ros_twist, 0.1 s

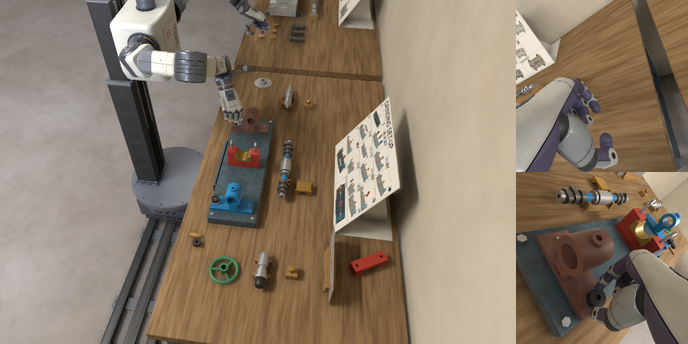R 425 -221 67, 0 0 -100, 52 -86 0, 11, tips 12 27 125, 19 62 126, 7 45 69, -10 42 61, -21 41 56. L 430 342 131, 0 -1 -100, -94 -34 0, 19, tips 17 -23 107, 17 -71 108, 6 -43 75, -10 -40 66, -21 -39 59. Base. Camera 690 -1462 1145, -10 67 -74, 99 14 0

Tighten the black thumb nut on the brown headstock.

right_twist: {linear: {x: 0.000, y: 0.000, z: 0.000}, angular: {x: 0.00, y: 0.00, z: 0.00}}
right_gripper: {position: 0.000}
right_thumb: {thumb_x: -0.039, thumb_y: -0.175, thumb_z: 0.049}
right_index: {index_x: -0.022, index_y: 0.163, index_z: 0.049}
right_middle: {middle_x: 0.000, middle_y: 0.000, middle_z: 0.000}
right_ring: {ring_x: 0.000, ring_y: 0.000, ring_z: 0.000}
right_little: {little_x: 0.000, little_y: 0.000, little_z: 0.000}
left_twist: {linear: {x: 0.000, y: 0.000, z: 0.000}, angular: {x: 0.00, y: 0.00, z: 0.00}}
left_gripper: {position: 0.019}
left_thumb: {thumb_x: 0.000, thumb_y: 0.000, thumb_z: 0.000}
left_index: {index_x: 0.000, index_y: 0.000, index_z: 0.000}
left_middle: {middle_x: 0.000, middle_y: 0.000, middle_z: 0.000}
left_ring: {ring_x: 0.000, ring_y: 0.000, ring_z: 0.000}
left_little: {little_x: 0.000, little_y: 0.000, little_z: 0.000}
cmd_vel: {linear: {x: 0.000, y: 0.000}, angular: {z: 0.00}}
